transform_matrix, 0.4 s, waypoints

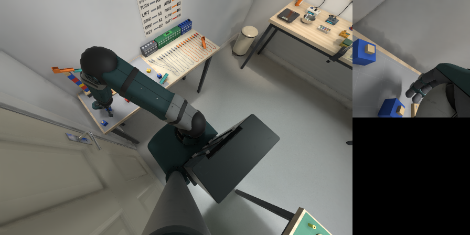R 588 299 833, 31 -20 -93, 55 83 0, 39, tips 16 21 124, 21 75 125, 4 76 125. Base. Camera -16 138 1583, 28 -23 -93, -62 -78 0
matrix: -0.771 0.554 0.313 0.588 0.516 0.832 -0.203 0.299 -0.373 0.005 -0.928 0.833; gripper: 0.039; thumb: 0.016 0.021 0.124; index: 0.021 0.075 0.125; middle: 0.004 0.076 0.125
base: 0.000 0.000 0.000

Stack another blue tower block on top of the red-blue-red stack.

matrix: -0.759 0.591 0.275 0.587 0.558 0.807 -0.193 0.299 -0.336 0.007 -0.942 0.808; gripper: 0.031; thumb: 0.016 0.024 0.123; index: 0.021 0.071 0.125; middle: 0.004 0.072 0.125
